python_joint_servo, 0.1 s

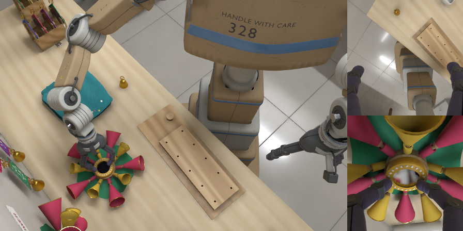R joints 4 49 -10 74 -56 -20 -55, 357 -459 53, 33 19 -92, -49 87 0, 37, tips 0 -29 146, 0 25 145. L joints 124 2 -110 82 -76 36 -101, 401 90 425, 0 0 -100, 0 -100 0, 126, tips 0 75 146, 0 -74 147. Torso joints 632. Base. Camera 658 -202 1130, -43 -2 -90, -9 100 2
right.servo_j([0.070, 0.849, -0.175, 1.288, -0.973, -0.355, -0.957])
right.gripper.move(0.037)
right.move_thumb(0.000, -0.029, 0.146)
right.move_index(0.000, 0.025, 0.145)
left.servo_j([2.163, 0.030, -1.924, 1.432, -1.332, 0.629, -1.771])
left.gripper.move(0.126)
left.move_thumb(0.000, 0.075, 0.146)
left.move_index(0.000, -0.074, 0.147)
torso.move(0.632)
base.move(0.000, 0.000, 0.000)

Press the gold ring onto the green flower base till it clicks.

right.servo_j([0.048, 0.860, -0.162, 1.335, -0.976, -0.368, -0.932])
right.gripper.move(0.044)
right.move_thumb(0.000, -0.035, 0.146)
right.move_index(0.000, 0.033, 0.146)
left.servo_j([2.165, 0.038, -1.919, 1.444, -1.332, 0.624, -1.765])
